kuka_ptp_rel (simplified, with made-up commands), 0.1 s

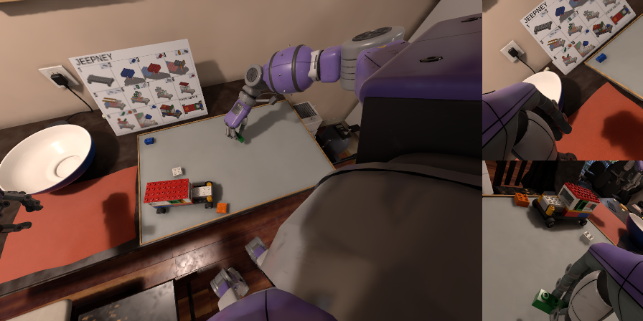R joints 83 62 -90 78 125 -57 -94, 438 -301 64, 0 0 -100, 2 100 0, 11, tips 15 33 124, 24 58 126, 6 60 125, -10 42 58. L joints 84 71 -75 99 80 -43 -2, 515 303 176, 0 0 -100, -86 50 0, 24, tips 15 -27 124, 24 -67 126, 7 -66 125, -10 -40 66. Torso joints 466. Base. Head -41 61. Camera 119 -43 585, 37 -32 -87, -66 -75 0

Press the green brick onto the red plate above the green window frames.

R: GRIP(0.0)
R: SET_ring({ring_x 0.0, ring_y 0.8, ring_z -1.6})
